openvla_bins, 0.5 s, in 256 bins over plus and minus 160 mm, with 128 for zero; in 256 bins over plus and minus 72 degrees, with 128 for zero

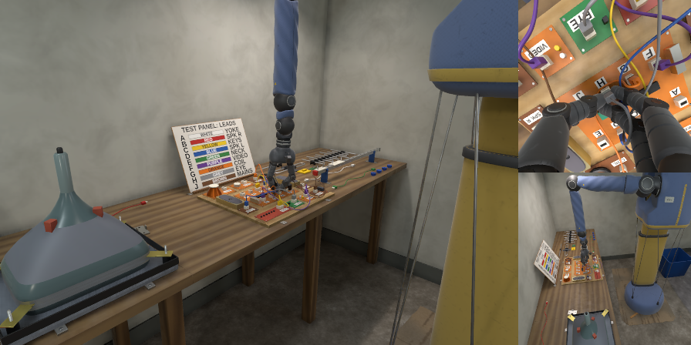R 88 61 1391, -6 96 28, -98 0 -22, 0, tips 0 -9 173, 15 19 179, -15 -1 173. Base. Camera 1232, 0 -96 -29

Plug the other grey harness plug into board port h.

129 128 129 121 125 134 0 128 128 128 128 128 128 128 128 128 128 128 128
